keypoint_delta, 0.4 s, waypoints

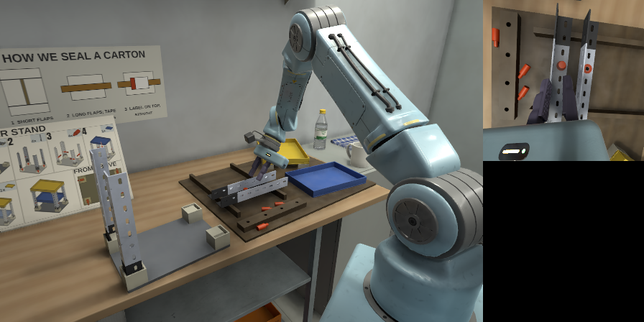R 34 383 837, -49 80 -34, -75 -19 63, 19. Base. Camera 480, 0 38 93, 100 1 0

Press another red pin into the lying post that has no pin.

R482490411549527531535523502 B500500500
